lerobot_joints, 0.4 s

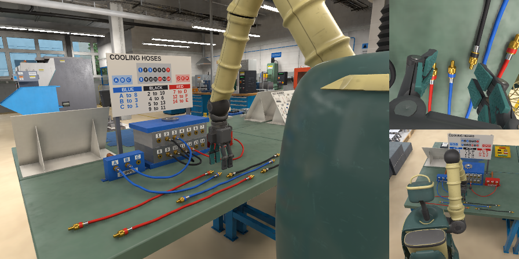R joints 155 -1 -15 131 12 -26 86, 535 -330 59, -1 -3 -100, -94 34 0, 64. Torso joints 549. Base. Camera 73 458 391, 59 -78 -21, -80 -59 -3
{"j1.pos": 155.4, "j2.pos": -1.4, "j3.pos": -14.6, "j4.pos": 131.2, "j5.pos": 11.9, "j6.pos": -26.0, "j7.pos": 86.3, "grip.pos": 57, "t1.pos": 549.3, "forward.pos": 0.0, "left.pos": 0.0, "turn_left.pos": 0.0}

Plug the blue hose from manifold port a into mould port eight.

{"j1.pos": 155.1, "j2.pos": -1.8, "j3.pos": -12.7, "j4.pos": 131.3, "j5.pos": 11.4, "j6.pos": -25.4, "j7.pos": 85.2, "grip.pos": 24, "t1.pos": 549.3, "forward.pos": 0.0, "left.pos": 0.0, "turn_left.pos": 0.0}
